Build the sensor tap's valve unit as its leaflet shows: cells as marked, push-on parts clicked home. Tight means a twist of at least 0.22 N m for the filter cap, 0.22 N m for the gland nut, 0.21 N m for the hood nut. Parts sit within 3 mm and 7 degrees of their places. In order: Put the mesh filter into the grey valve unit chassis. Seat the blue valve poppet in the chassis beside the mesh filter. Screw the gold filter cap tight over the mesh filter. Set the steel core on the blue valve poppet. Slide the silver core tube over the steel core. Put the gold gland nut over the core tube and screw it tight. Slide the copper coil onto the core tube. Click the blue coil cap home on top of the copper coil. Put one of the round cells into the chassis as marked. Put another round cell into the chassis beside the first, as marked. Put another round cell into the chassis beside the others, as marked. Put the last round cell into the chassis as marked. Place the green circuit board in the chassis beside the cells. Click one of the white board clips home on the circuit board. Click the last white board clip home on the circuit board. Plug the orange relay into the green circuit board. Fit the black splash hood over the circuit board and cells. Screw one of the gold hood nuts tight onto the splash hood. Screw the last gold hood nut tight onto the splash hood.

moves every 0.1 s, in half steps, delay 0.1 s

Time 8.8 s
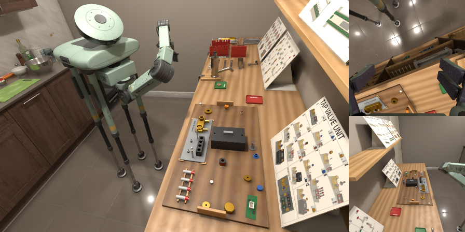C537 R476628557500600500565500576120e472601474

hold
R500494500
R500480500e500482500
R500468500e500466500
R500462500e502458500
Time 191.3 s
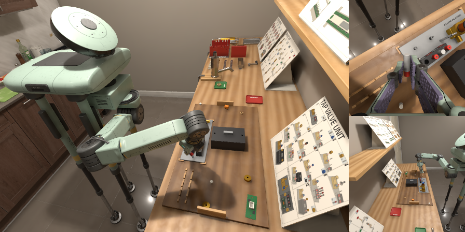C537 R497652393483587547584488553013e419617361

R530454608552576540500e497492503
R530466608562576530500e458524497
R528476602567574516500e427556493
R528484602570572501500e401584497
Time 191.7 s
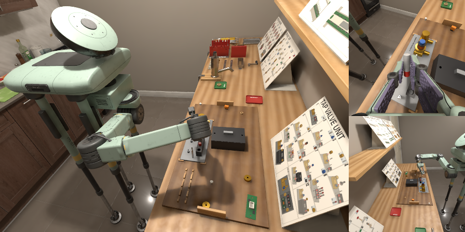C537 R503645416501558582600499500013e413620361

R528490602571572489500e387610506
R526494593565568480500
R524496583558562475500
R517510560542546478500
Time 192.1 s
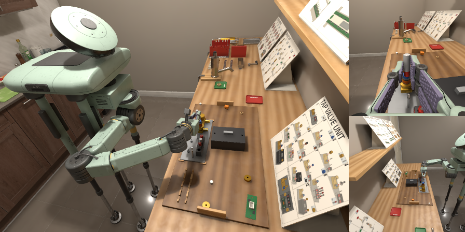C537 R509644436546514588588500453013e393644363

R510528539525530484500
R503538516510516492500
R499540506503506495500
R500528500
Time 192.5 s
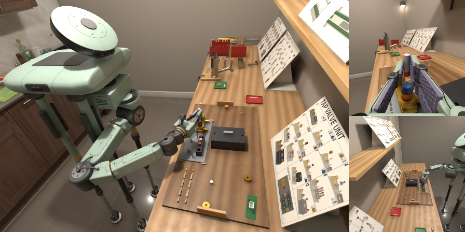C537 R510651441559500581581500441013e388659367

hold
hold
hold
R500506500
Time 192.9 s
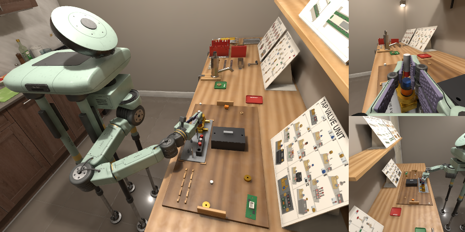C537 R511652441559500581581500441013e388659367

R500512500
R500512500
R500508500
hold
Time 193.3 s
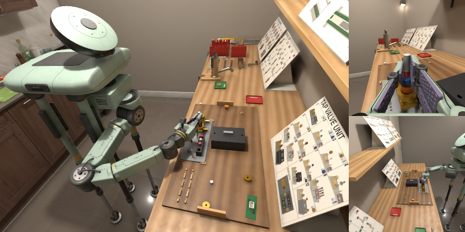C537 R511654441559500581581500441013e388661368

R500502500500500500517
hold
hold
hold
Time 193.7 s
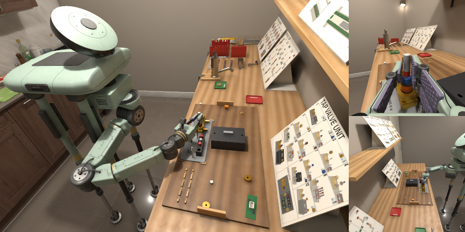C537 R511655441559500581581500441025e388661368

hold
hold
hold
Re501516504
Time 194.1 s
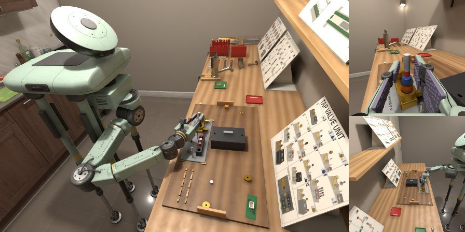C537 R511655441559500581581500441030e388661368

Re500540510
Re503556516
Re506564519
Re509564521
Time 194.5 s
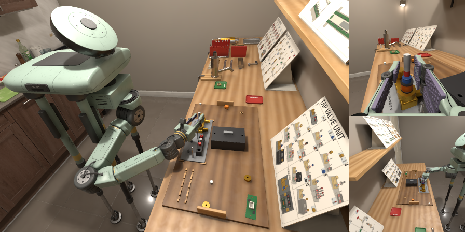C537 R511655441559500581581500441030e388671370

R500500500e509562523
Re511560524
Re514566528
Re519568531
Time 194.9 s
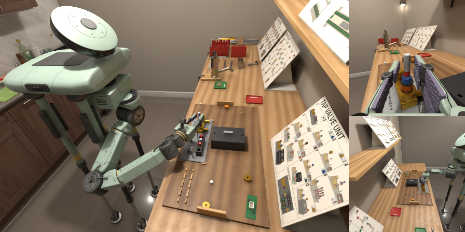C537 R511655441559500581581500441030e391685376

Re522566534
Re527566537
Re530568543
Re535568546
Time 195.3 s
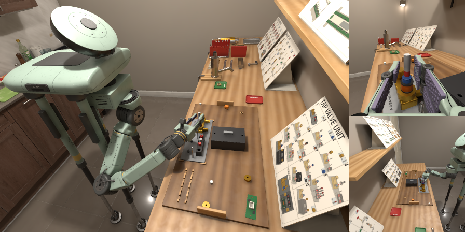C537 R511655441559500581581500441030e396699384

R500496500495500505500e533538521
R500490500486500511500e524480470
R500486502474496520500e520414416
R501486504457492530500
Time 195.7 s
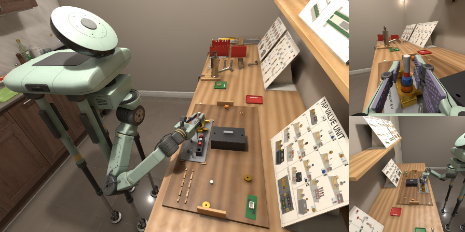C537 R511653441557512581581501442030e402697379

R504488507447490536500e563326384
R504490509443494537500e590348415
R504494507439500538500e610356441
R505494503439506540500e614350461
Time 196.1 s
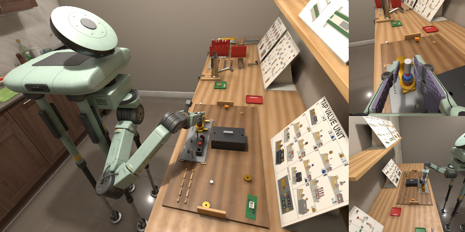C537 R511651442544559568584500445030e419663360

R505494503440510542500
R505492503440514544500
R503492503440516544500
R503492503442518545500
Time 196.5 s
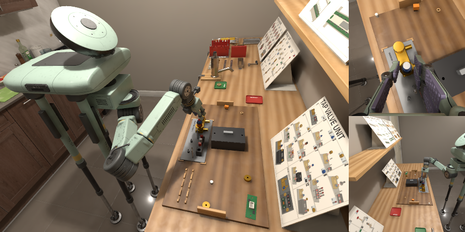C537 R512650443524592531578501438030e441623360

R503492503450518542500e595366569
R501492504462514533500e582426556
R500494502476508522500e563472537
R500498500488504511500
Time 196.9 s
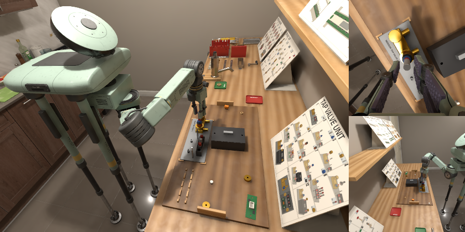C537 R512648444501600502572500430030e458604372

hold
hold
hold
hold
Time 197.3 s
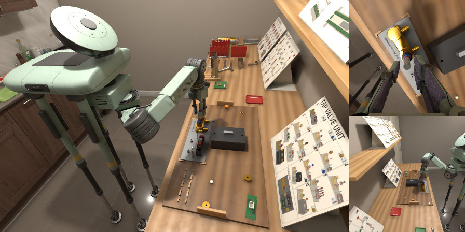C537 R512648443500600500571500430030e459604373

R502500502500500500479
hold
hold
hold
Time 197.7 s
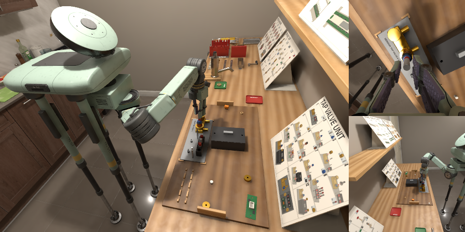C537 R513648444500600500571500430017e459604373

hold
hold
hold
hold
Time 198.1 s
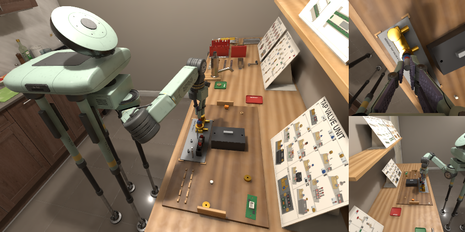C537 R513648444500600500571500430012e459604373

R497488488
R496476470
R492478436
R488490406
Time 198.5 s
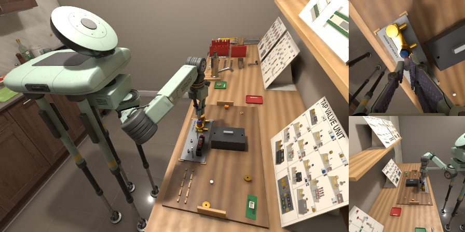C537 R512645437500600500571500430012e455605370

R485494385
R484496381e417524469
R485506383e413512478
R486520397e427514485
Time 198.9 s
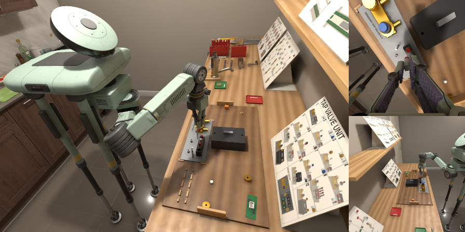C537 R509644413500600500571500430012e438610364

R490538426e441504492
R495548458e461498498
R498548480e477504497
R501540494
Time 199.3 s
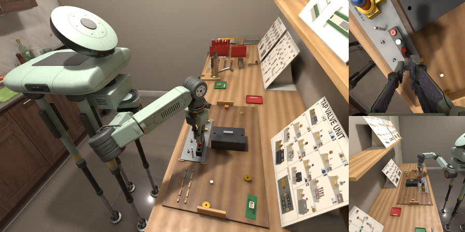C537 R507653402500600500571500430012e428612362

R500522500
hold
hold
hold
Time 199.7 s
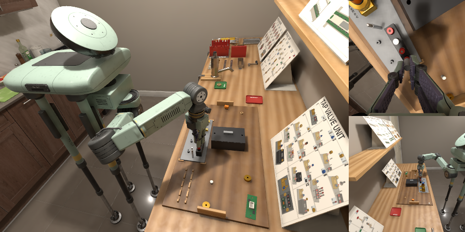C537 R507656402500600500571500430012e428613362

hold
R500504500
R500510498
R500512498
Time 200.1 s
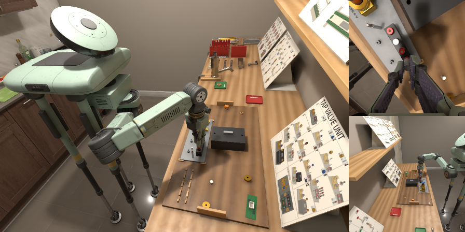C537 R507657402500600500571500430012e428614362

R500512500
R500512500
R500512500
R500512500
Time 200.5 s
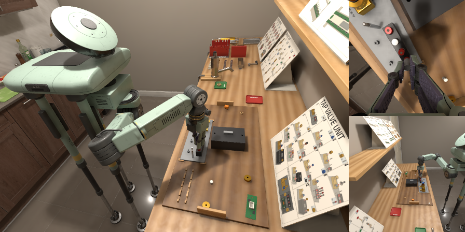C537 R507659402500600500571500430012e428615361

R500512500
R500512500
R500512500
R500510500
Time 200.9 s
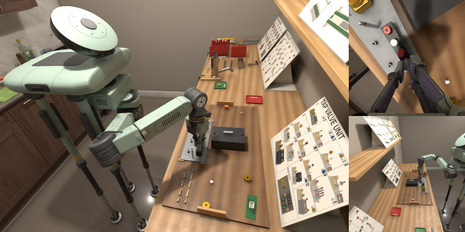C537 R507662402500600500571500430012e428616361

R500510500
R500512500
R500512500
R500512500
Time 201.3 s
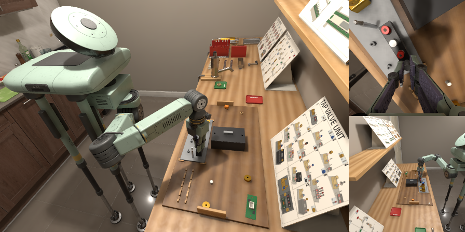C537 R507665402500600500571500430012e428617361

R500510500
R500506500
hold
hold
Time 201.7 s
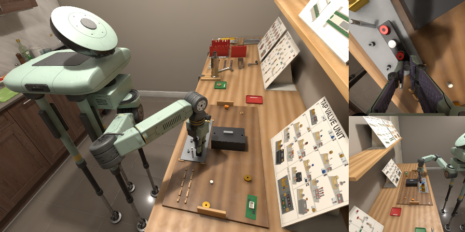C537 R507666402500600500571500430012e428618360

R500502500500500500508
hold
hold
hold
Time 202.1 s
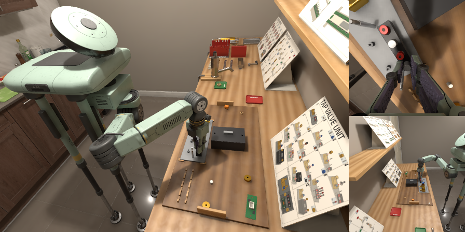C537 R507666402500600500571500430020e428618360

R500488500
R500464500
R506444489500498500514
R520434469500494500500
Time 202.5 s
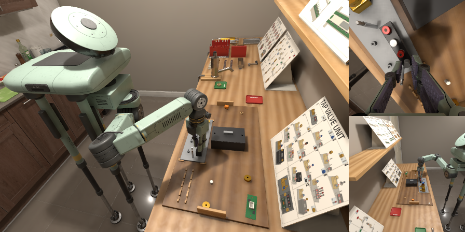C537 R508659401500600500571500430020e428615361

R538448440500490500500
R558476410500484500500
R570500389500480500500e537508500
R574510381500478500500e541490508
